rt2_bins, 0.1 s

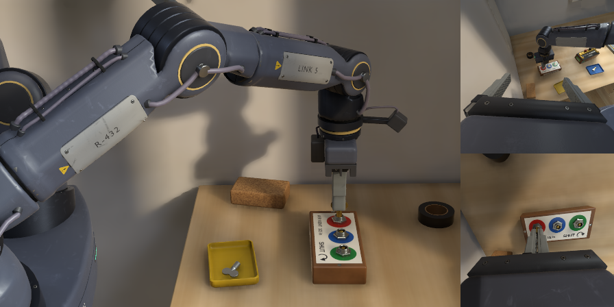R 571 110 70, 0 1 -100, -17 -99 -1, 2. L 358 245 388, 72 -31 -62, -47 -88 -11, 110. Camera 356 -884 630, 4 91 -42, 100 -6 -5

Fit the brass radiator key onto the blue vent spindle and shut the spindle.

0 128 128 129 128 128 128 255 128 128 128 128 128 128 0
